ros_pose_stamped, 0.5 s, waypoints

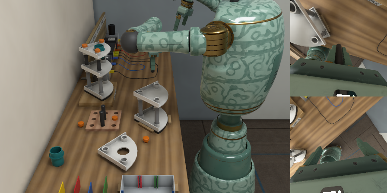R 419 -309 337, 27 0 -96, 0 -100 0, 110. L 409 43 219, 0 0 -100, 57 -82 0, 19. Base. Camera -279 1330 850, 43 -76 -48, -87 -49 -2
right_pose: {position: {x: 0.4187, y: -0.3093, z: 0.3373}, orientation: {x: 0.991, y: 0.002, z: 0.136, w: 0.002}}
right_gripper: {position: 0.1100}
left_pose: {position: {x: 0.4095, y: 0.0434, z: 0.2186}, orientation: {x: 0.955, y: 0.298, z: 0.000, w: 0.000}}
left_gripper: {position: 0.0186}
base: {forward: 0.0000, left: 0.0000, turn_left: 0.000}

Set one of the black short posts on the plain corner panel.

right_pose: {position: {x: 0.4186, y: -0.3093, z: 0.3374}, orientation: {x: 0.991, y: 0.002, z: 0.136, w: 0.002}}
left_pose: {position: {x: 0.4095, y: 0.0434, z: 0.2187}, orientation: {x: 0.955, y: 0.298, z: 0.001, w: 0.001}}
left_gripper: {position: 0.0000}
base: {forward: -0.0473, left: 0.0871, turn_left: -0.081}
